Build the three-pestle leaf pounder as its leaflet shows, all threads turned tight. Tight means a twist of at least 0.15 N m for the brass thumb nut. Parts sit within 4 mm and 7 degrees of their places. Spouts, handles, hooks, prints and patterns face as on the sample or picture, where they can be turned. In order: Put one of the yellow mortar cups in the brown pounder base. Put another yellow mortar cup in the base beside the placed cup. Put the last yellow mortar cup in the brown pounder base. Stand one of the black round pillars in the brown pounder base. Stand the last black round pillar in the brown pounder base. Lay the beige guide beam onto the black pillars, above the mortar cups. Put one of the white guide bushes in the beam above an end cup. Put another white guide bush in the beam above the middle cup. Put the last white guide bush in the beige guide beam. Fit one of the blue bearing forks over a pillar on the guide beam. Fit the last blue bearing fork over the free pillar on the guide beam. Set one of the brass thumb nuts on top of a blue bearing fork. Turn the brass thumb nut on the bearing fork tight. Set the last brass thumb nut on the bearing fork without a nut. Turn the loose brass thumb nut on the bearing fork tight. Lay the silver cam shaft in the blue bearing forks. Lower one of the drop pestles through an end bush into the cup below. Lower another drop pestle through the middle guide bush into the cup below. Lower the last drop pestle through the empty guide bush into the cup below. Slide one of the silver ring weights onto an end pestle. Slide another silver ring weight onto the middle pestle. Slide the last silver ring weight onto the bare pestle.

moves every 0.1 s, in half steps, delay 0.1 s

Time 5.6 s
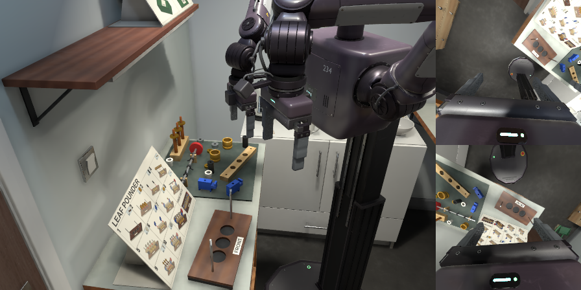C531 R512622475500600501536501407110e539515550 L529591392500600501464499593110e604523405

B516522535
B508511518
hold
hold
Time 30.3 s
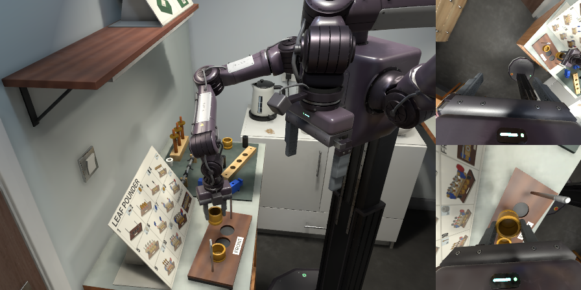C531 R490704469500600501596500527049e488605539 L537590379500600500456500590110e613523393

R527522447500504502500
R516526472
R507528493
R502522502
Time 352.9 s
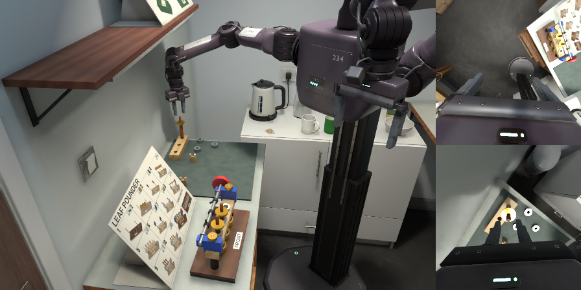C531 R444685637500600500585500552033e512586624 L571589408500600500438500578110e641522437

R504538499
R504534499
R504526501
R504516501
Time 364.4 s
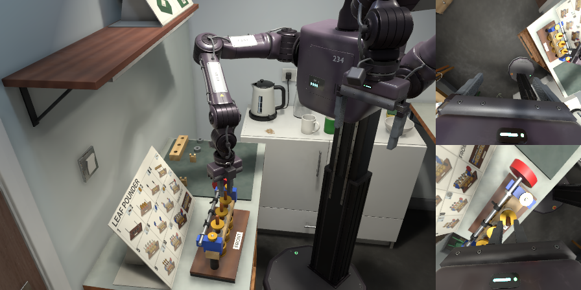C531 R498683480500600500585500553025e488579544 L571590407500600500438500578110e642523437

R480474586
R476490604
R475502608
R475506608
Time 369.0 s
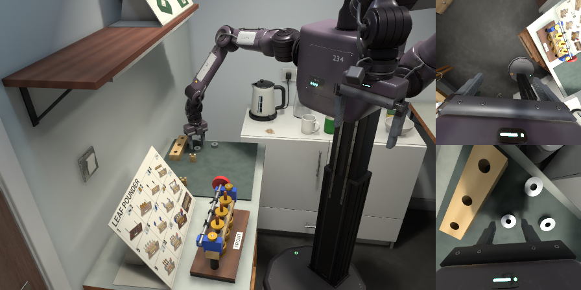C531 R464723618500600500585500553056e508590620 L571589408500600500438500578110e641523437

R504524501e488518484
R502514500e495514491
R504506501
hold
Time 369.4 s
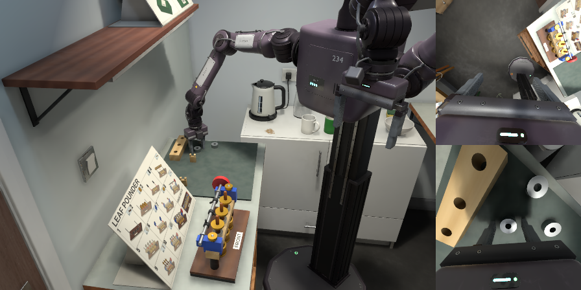C531 R464727618500600500585500553056e505593617 L571589408500600500438500578110e641523437

hold
hold
R502496500500500500474
hold
hold
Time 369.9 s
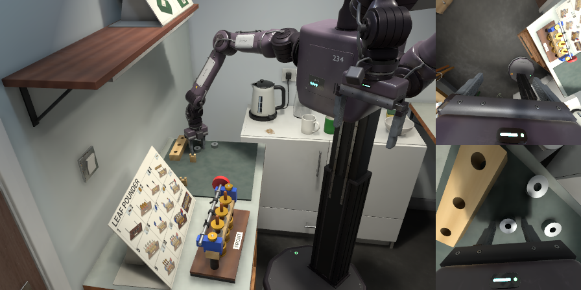C531 R464727618500600500585500553056e505593617 L571589408500600500438500578110e641523437

hold
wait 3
R502498498500500500495
hold
hold
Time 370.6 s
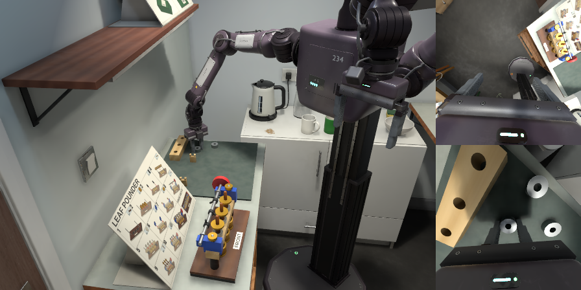C531 R464727618500600500585500553035e505593617 L571589408500600500438500578110e641522437

R504488499
R505476497
R504458482
R507444463
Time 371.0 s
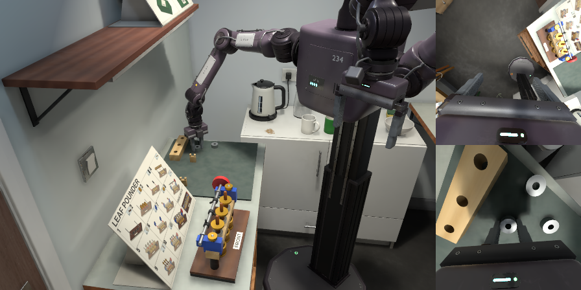C531 R464724617500600500585500553035e506592619 L570589408500600500438500578110e641523437

R512438439
R517440422
R518446410
R517452405
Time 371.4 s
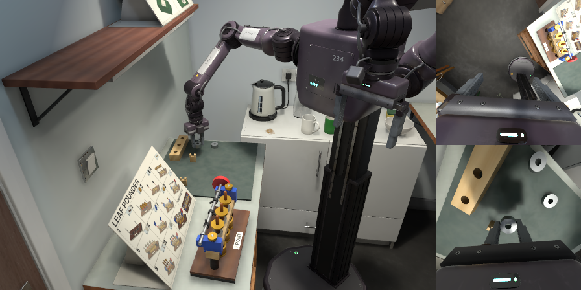C531 R467711603500600500585500553035e513587625 L571589408500600500438500578110e641523437

R517458403
R517460401
R517462401
R517460401
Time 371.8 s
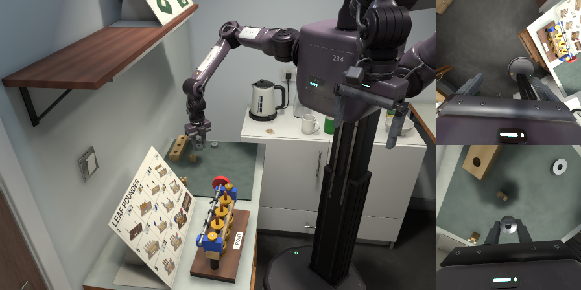C531 R470702581500600500585500553035e512586624 L571589408500600500438500578110e641522437

R519460402
R519462402
R517464401
R518464399
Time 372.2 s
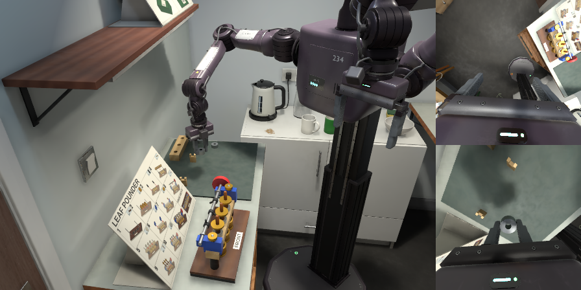C531 R473694560500600500585500552035e505588618 L571589408500600500438500578110e641522437

R520464400
R519462402e453502429
R519464402e455496427
R517464401
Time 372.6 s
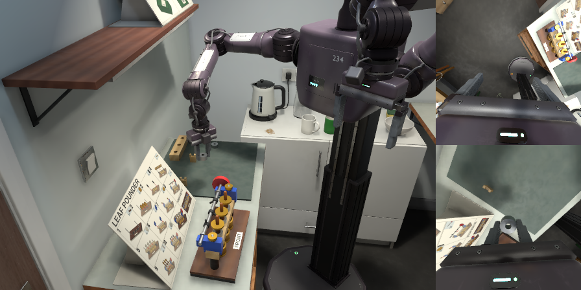C531 R477687538500600500585500553035e496589605 L571589408500600500438500578110e641522437

R519464402
R520466400e466492407
R520472400e470476397
R518476397e478462392
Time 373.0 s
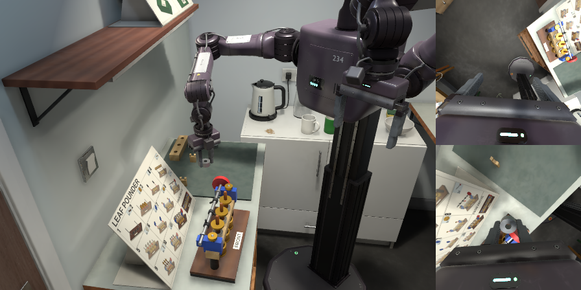C531 R481680515500600500585500553035e488588588 L571589408500600499438500578110e642522437

R518478397e487458391
R518480399e497466391
R520482400e505480392
R520484398e515478391
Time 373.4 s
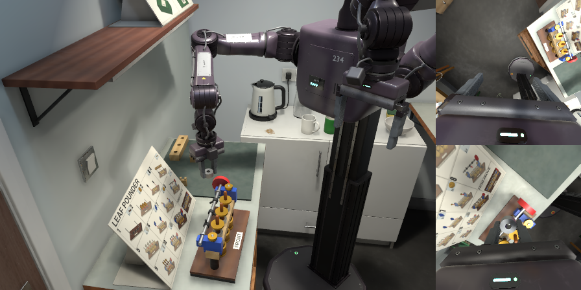C531 R484675492500600500585500553035e485580564 L571589407500600500438500578110e642522437

R520486398e523482392
R517484401
R517486405
R516488413
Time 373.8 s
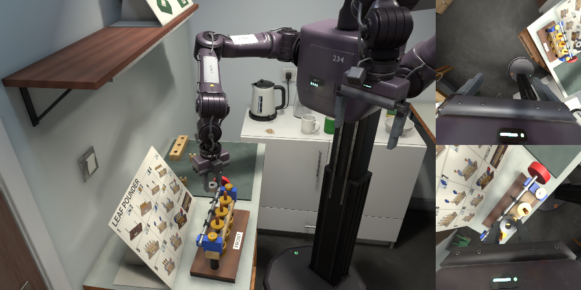C531 R488673470500600500585500553035e489576541 L571589407500600500438500578110e642522437

R514490427
R512492443
R507496463
R505502476
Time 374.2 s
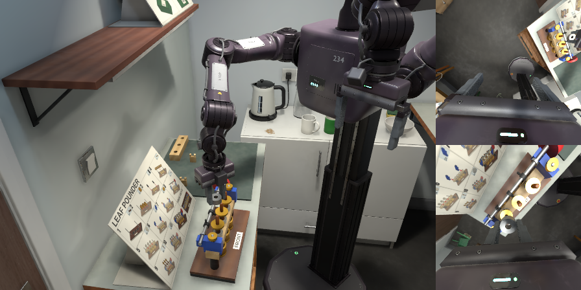C531 R491671454500600500585500553035e497578525 L571590407500600500438500578110e642522437

R504506488
R501506494
hold
hold
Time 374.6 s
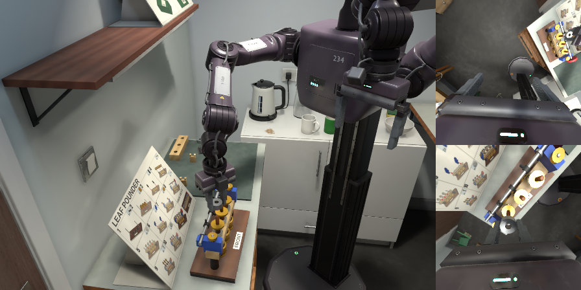C531 R491672450500600500585500553035e500579521 L571589407500600500438500578110e642522437

hold
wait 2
R501498508
R499498508
hold
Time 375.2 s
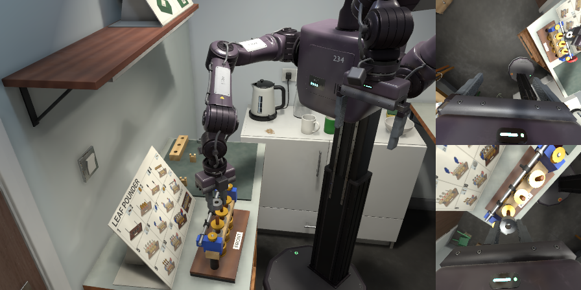C531 R491672451500600500585500553035e500579521 L571590407500600500438500578110e642522437

hold
hold
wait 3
R501506506
R501518506
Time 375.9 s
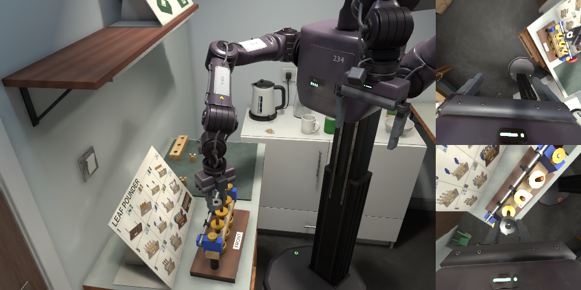C531 R491672451500600500585500553035e499579521 L571590407500600500438500578110e642522437

R501530504
R503536505
R501532504500500502500
R501522504
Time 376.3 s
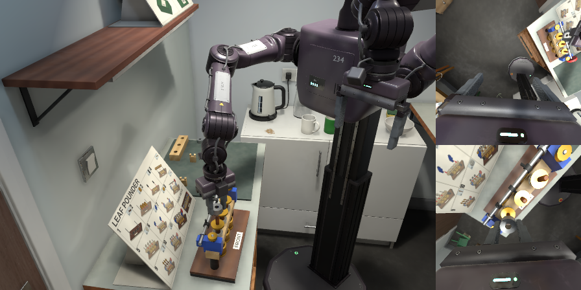C531 R491679451500600500585500553035e500583520 L571590407500600500438500578110e642522437

R501514504
R501514506
R501520506
R499528504
